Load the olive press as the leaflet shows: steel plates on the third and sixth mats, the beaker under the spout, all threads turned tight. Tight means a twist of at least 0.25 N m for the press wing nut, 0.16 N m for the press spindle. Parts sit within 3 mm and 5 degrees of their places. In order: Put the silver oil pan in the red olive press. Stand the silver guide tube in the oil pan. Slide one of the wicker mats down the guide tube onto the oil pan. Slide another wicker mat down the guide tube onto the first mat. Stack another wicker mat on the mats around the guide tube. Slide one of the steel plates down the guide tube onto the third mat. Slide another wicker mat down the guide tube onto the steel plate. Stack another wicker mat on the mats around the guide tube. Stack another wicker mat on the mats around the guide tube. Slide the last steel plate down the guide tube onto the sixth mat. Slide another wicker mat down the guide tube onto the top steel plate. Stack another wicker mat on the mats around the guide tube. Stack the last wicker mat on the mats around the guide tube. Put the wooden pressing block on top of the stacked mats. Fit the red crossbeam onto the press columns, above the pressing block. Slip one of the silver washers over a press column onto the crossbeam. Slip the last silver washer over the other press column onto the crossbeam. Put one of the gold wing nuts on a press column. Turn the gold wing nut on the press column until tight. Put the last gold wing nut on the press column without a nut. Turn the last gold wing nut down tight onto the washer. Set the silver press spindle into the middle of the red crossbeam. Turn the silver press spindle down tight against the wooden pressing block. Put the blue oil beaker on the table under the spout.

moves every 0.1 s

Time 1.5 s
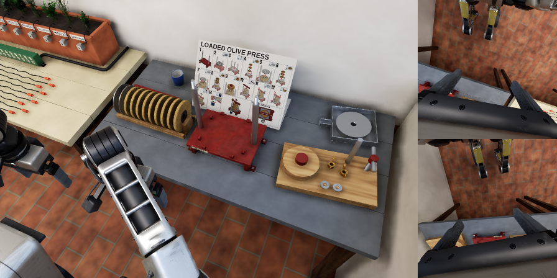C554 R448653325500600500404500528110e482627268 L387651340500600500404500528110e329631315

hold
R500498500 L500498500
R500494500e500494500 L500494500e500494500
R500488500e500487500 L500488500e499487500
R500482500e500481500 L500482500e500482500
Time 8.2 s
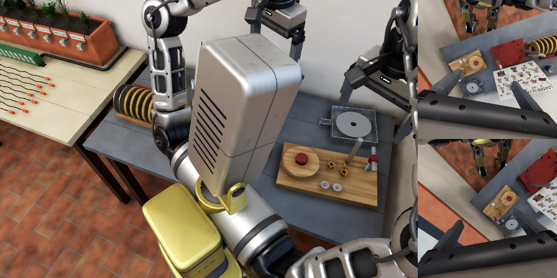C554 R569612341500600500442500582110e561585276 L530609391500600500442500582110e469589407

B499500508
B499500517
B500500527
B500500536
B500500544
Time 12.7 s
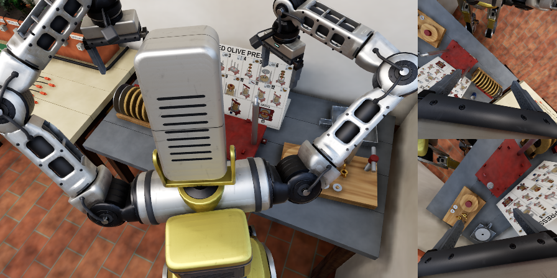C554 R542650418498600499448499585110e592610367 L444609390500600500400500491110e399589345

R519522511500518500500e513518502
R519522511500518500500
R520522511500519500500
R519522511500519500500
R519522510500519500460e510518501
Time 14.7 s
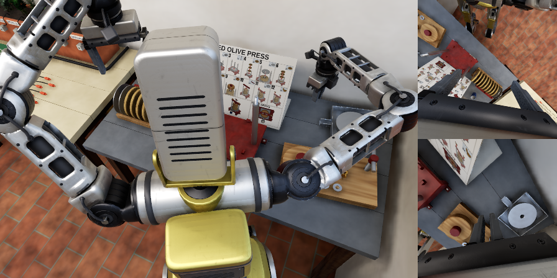C554 R584701439498600501578501562012e605639369 L444609390500600500400500491110e399589345

R518524510500518499500e499512505
R518524510500518500500e498510506
R519525509500519500500e497508507
R518524510500519499500
R519524510500519499500
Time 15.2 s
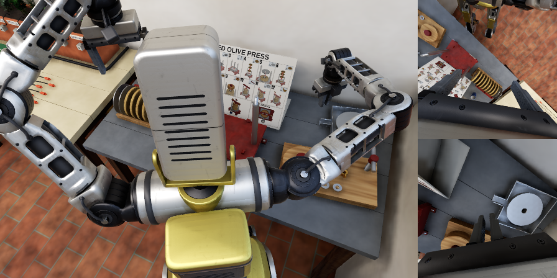C554 R595715444499600500595501530012e603644373 L444609390500600500400500491110e399588345

R519524510500519500500
R519524510500518500500
R518524510500518499500
R518524510501518499500
R517522509501517500500
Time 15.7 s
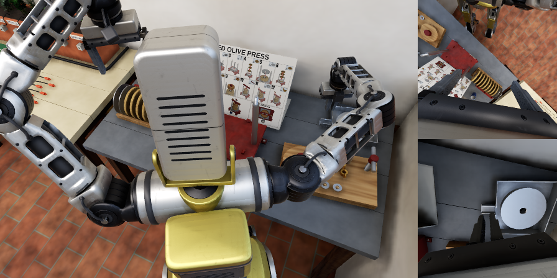C554 R605728449500600500600500495012e599651380 L444609390500600500400500491110e399588345

R515519508500515500500
R512515506500512499500
R508511504500508499500
R504505502500504500500
R501501501
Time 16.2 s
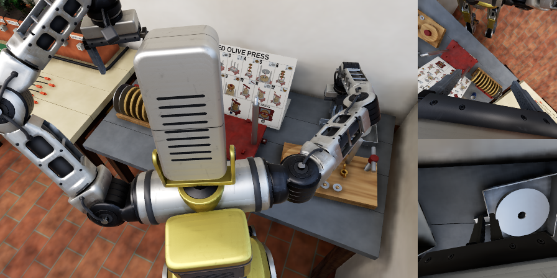C554 R611735451500600500597500476012e594656386 L444609390500600500400500491110e399588345

hold
hold
hold
R500508500
R500515500
R500518500
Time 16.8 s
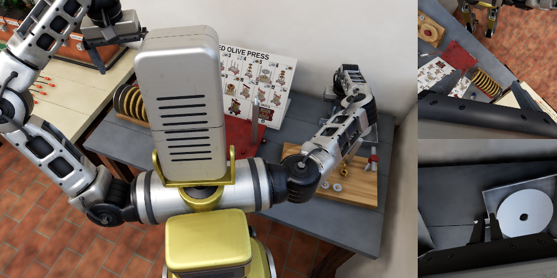C554 R611739452500600500597500476012e593659386 L444609390500600500400500491110e399588345

R500518500
R500518500
R500516500
R500510498
R499505496500501500500
